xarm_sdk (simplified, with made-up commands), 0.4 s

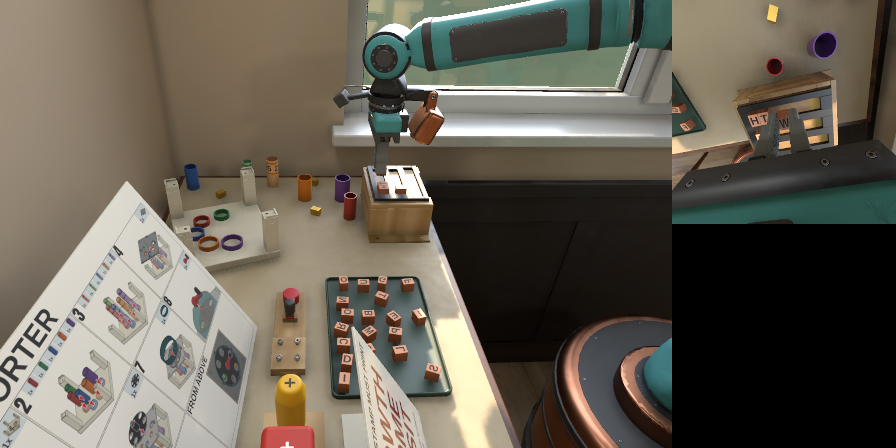R 713 -278 126, 0 0 -100, 0 -100 0, 14. Camera 871 588 572, -7 -82 -56, -100 6 3
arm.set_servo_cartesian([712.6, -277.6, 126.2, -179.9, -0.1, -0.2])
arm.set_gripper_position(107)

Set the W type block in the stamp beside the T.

arm.set_servo_cartesian([712.7, -276.9, 122.4, -179.9, -0.6, -0.2])
arm.set_gripper_position(0)
